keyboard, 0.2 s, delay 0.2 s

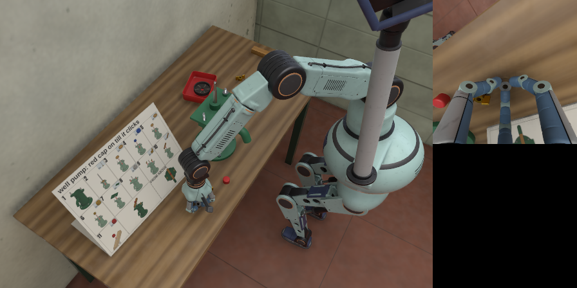R -66 1164 611, 1 100 1, -100 1 4, 16, tips 0 -15 146, 15 9 145, -12 8 146. Base. Camera 1897, 0 80 60, 100 0 0

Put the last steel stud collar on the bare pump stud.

> r38 w1 x15
